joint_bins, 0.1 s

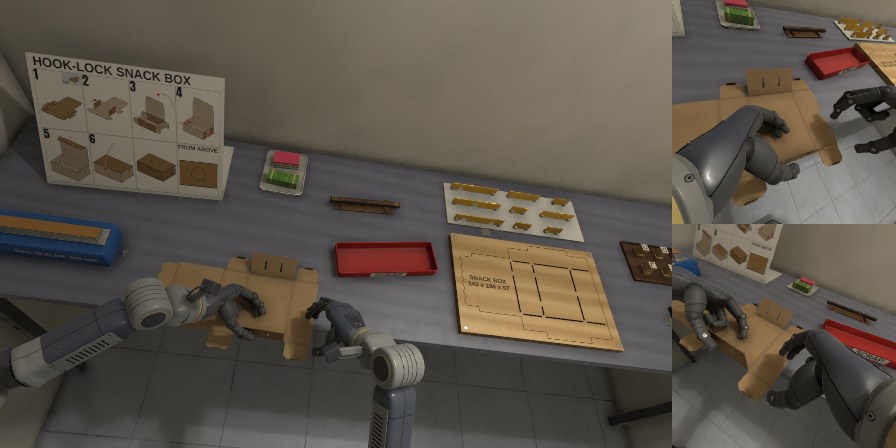R joints 50 50 -40 92 64 -86 8, 542 -228 43, -3 44 -90, 97 21 7, 60, tips 15 9 124, 24 83 125, 6 84 125, -10 40 66, -21 39 59. L joints 18 72 -73 77 74 -57 69, 549 -98 29, -29 -69 -66, -95 11 31, 50, tips 15 -14 124, 24 -79 125, 7 -80 125, -10 -40 66, -21 -39 60. Torso joints 404. Base. Camera 236 -171 884, 57 -8 -82, 8 -99 15

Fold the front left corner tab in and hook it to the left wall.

137 117 126 137 128 130 132 137 128 130 128 128 124 128 128 126 128 128 128 128 128 128 128 128 128 128 128 128 128 128 150 128 128 128 128 128 128 128 128 128 128 128 128 128 128 128 128 128 128 128
